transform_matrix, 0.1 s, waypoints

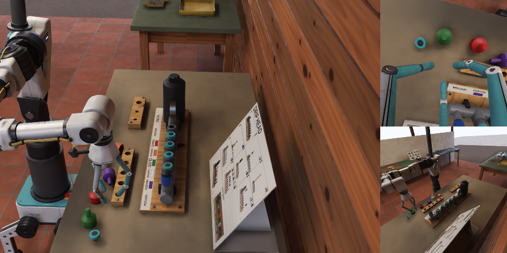R 413 -576 117, 1 1 -100, 30 95 1, 44, tips 0 -28 199, 24 14 199, -24 14 199. Base. Camera 652 -1530 1024, 0 83 -56, 100 2 2
matrix: -0.953 0.303 0.008 0.413 0.303 0.953 0.008 -0.576 -0.005 0.010 -1.000 0.117; gripper: 0.044; thumb: 0.000 -0.028 0.199; index: 0.024 0.014 0.199; middle: -0.024 0.014 0.199
base: 0.000 0.000 0.000

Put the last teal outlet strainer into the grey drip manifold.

matrix: -0.954 0.301 0.001 0.394 0.301 0.954 0.004 -0.617 0.000 0.004 -1.000 0.106; gripper: 0.043; thumb: 0.000 -0.029 0.199; index: 0.023 0.014 0.199; middle: -0.025 0.015 0.199
